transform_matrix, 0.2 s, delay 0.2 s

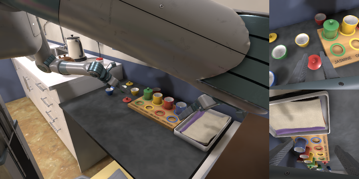R 650 -180 913, 0 60 -80, -100 0 0, 128. L 499 259 862, 67 12 -74, 17 -98 0, 36. Base. Camera 187 -599 1331, 36 82 -45, 91 -42 -4
right matrix: 0.004 -1.000 0.001 0.650 -0.800 -0.003 0.599 -0.180 -0.599 -0.003 -0.800 0.913; gripper: 0.128
left matrix: 0.727 0.173 0.665 0.499 0.127 -0.985 0.117 0.259 0.675 -0.001 -0.738 0.862; gripper: 0.036
base: 0.000 0.000 0.000

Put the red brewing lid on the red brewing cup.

right matrix: 0.004 -1.000 0.001 0.650 -0.800 -0.003 0.600 -0.180 -0.600 -0.003 -0.800 0.913
left matrix: 0.731 0.176 0.660 0.488 0.133 -0.984 0.115 0.264 0.670 0.004 -0.743 0.848
